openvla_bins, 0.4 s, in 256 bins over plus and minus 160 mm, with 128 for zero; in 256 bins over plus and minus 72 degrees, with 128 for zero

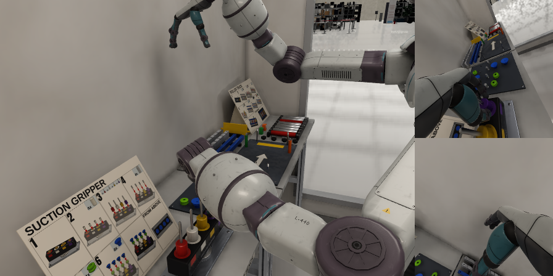R -68 -357 1177, 4 93 36, -91 -12 40, 119, tips 21 -14 152, 30 130 154, 6 130 155. L 9 212 989, 4 93 37, -4 37 -93, 25, tips 22 -35 153, 34 -81 154, 8 -80 155. Base. Camera 670, -4 -93 -36

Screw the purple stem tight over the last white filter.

128 128 128 128 128 128 255 128 128 128 128 128 128 128 128 128 128 129 128 125 79 109 59 128 130 128 128 126 128 128 126 128 128 128 128
